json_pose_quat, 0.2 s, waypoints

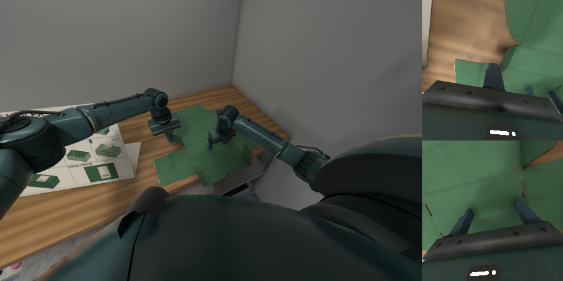R 487 -207 17, 23 3 -97, 11 -99 0, 90. L 545 3 65, 1 -2 -100, 12 -99 2, 0. Base. Head -20 50. Camera 97 -24 546, 61 -22 -76, -34 -94 0
{"right": {"position": [0.487, -0.207, 0.017], "rotation": [0.006, -0.992, -0.055, -0.115], "gripper": 0.090}, "left": {"position": [0.545, 0.003, 0.065], "rotation": [0.010, 0.998, 0.061, 0.006], "gripper": 0.000}, "base": [0.000, 0.000, 0.000], "head": [-0.348, 0.874]}

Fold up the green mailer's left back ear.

{"right": {"position": [0.486, -0.206, 0.001], "rotation": [0.009, -0.992, -0.058, -0.109]}, "left": {"position": [0.548, -0.025, 0.062], "rotation": [0.057, 0.996, 0.062, 0.004]}, "head": [-0.347, 0.874]}
